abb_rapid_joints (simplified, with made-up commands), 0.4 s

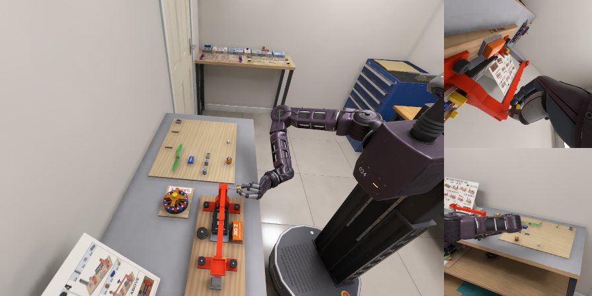R joints 74 46 -112 119 -46 -63 32, 548 -91 1001, 97 -26 2, 25 96 9, 6, tips 13 29 104, 20 45 105, 4 50 105, -8 37 47, -19 35 42. Torso joints 683. Base. Camera 728 346 1614, -17 -73 -66, -98 19 4
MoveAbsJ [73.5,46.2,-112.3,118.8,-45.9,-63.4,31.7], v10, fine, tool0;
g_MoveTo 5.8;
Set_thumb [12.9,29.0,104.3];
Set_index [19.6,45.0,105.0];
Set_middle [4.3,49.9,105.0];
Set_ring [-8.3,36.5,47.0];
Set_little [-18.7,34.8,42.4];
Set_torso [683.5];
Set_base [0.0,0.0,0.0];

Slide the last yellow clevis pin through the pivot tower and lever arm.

MoveAbsJ [73.3,46.3,-112.3,119.6,-45.9,-63.9,31.2], v10, fine, tool0;
g_MoveTo 0.0;
Set_thumb [12.0,38.4,101.5];
Set_index [19.9,43.8,105.2];
Set_middle [4.8,42.1,101.9];
Set_ring [-8.4,35.7,46.6];
Set_little [-17.7,34.1,43.1];
Set_base [0.0,-0.1,0.0];
